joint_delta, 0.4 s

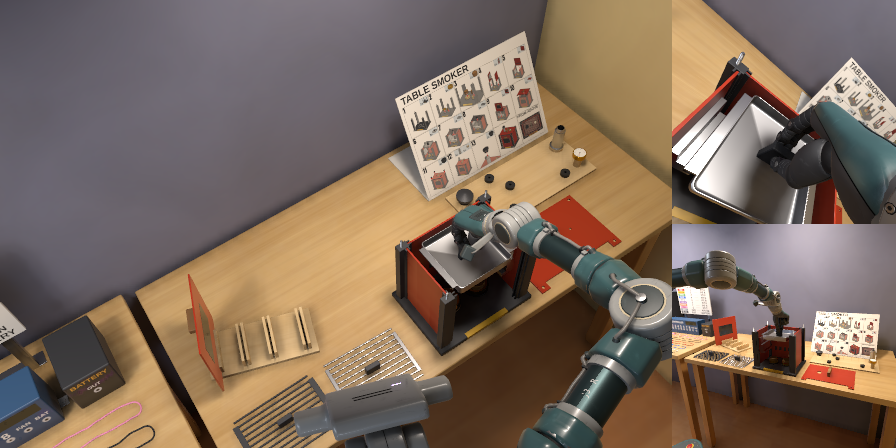R joints 103 46 -123 81 104 -29 -4, 665 -205 222, 5 0 -100, 84 53 4, 5, tips 17 35 124, 23 55 125, 8 55 125, -10 41 58, -20 38 54. Torso joints 787. Base. Camera -167 -7 1477, 59 6 -81, -3 -100 -9

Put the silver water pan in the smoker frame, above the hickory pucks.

R485492483494502529498495t504536480i496479490m497482490r500500499l501500500 T499 B500500500
